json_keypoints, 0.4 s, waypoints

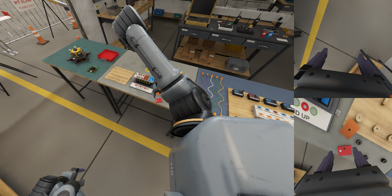R 110 -561 59, 0 0 -100, -95 -31 0, 60. L 534 30 20, 0 0 -100, 0 100 0, 94. Base. Head -85 55. Camera 166 -72 715, 5 -57 -82, -100 -8 0
{"right": {"points": [110.6, -561.0, 178.6, 148.4, -548.4, 58.5, 72.0, -573.7, 58.7]}, "left": {"points": [533.7, 29.9, 140.1, 533.7, 86.9, 20.1, 533.7, -27.1, 20.1]}, "base": [0.0, 0.0, 0.000], "head": [-1.490, 0.964]}

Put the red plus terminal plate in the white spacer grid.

{"right": {"points": [101.3, -545.6, 158.6, 140.0, -535.9, 38.5, 61.9, -555.5, 38.7]}, "left": {"points": [533.4, 30.0, 140.8, 533.4, 87.0, 20.8, 533.4, -27.0, 20.8]}, "base": [0.2, 0.1, 0.000], "head": [-1.488, 0.964]}
